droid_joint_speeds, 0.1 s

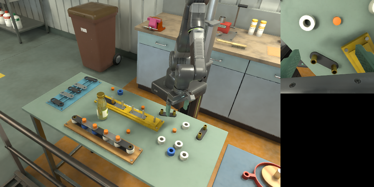R joints -52 24 109 -1 47 -27, 333 243 965, 1 0 -100, 98 -18 1, 101. Torso joints 478. Base. Camera 1015 736 1689, -52 -60 -61, -77 64 3

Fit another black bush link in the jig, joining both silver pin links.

[-0.55, 0.15, -0.23, 0.00, 0.07, -0.03, 0.08, 0.000, 0.000, 0.000, 0.00]
